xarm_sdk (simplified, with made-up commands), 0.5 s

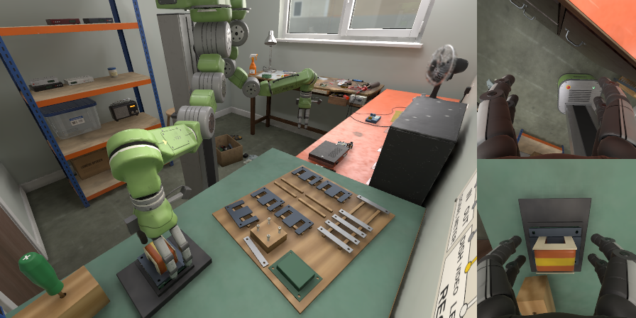R 104 -761 934, -1 -1 -100, 86 -51 0, 110, tips 18 -63 147, 18 63 147, -18 62 147, -18 -62 147. L 449 250 846, 0 0 -100, 0 -100 0, 126, tips 18 74 147, 18 -74 147, -18 -74 147, -18 74 147. Base. Camera 349 -1036 1378, -19 82 -54, 98 21 -3
right.set_servo_cartesian([103.7, -760.7, 933.8, -179.9, 0.7, 59.1])
right.set_gripper_position(741)
right.move_thumb(18.4, -63.3, 147.0)
right.move_index(18.4, 62.6, 146.6)
right.move_middle(-18.4, 62.4, 146.7)
right.move_ring(-18.4, -62.4, 146.6)
left.set_servo_cartesian([449.2, 250.3, 846.2, -179.8, 0.0, -0.1])
left.set_gripper_position(850)
left.move_thumb(18.4, 74.0, 146.6)
left.move_index(18.4, -74.1, 146.5)
left.move_middle(-18.4, -74.1, 146.5)
left.move_ring(-18.4, 74.1, 146.5)
base.move(0.0, 0.0, 0.0)

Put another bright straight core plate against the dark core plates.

right.set_servo_cartesian([210.3, -683.5, 940.9, -179.0, 7.5, 56.3])
right.set_gripper_position(743)
right.move_thumb(18.4, -63.6, 146.9)
right.move_index(18.4, 63.0, 146.5)
right.move_middle(-18.4, 62.0, 146.6)
right.move_ring(-18.4, -61.9, 146.5)
left.set_servo_cartesian([449.6, 251.0, 845.7, -179.9, 0.0, -0.1])
base.move(0.1, 0.0, 0.0)
